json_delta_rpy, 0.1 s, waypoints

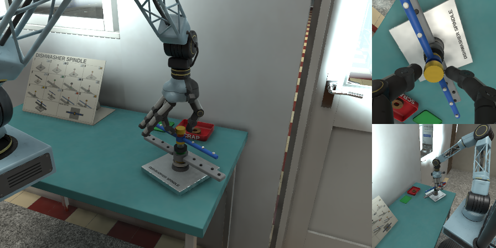R 567 -231 180, 0 0 -100, -80 59 0, 37, tips 0 -31 176, 30 124 157, 0 29 178, -30 122 159. Camera -197 -794 669, 73 52 -45, 58 -81 1

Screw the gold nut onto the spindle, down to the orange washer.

{"arm": {"position": {"x": 0.4, "y": -0.5, "z": 0.3}, "rotation": {"roll": 0.0, "pitch": 0.0, "yaw": 0.9}, "index": {"index_x": 0.0, "index_y": -0.7, "index_z": 1.0}, "middle": {"middle_x": 0.0, "middle_y": 0.5, "middle_z": 0.2}, "ring": {"ring_x": 0.0, "ring_y": 3.2, "ring_z": -3.2}}}
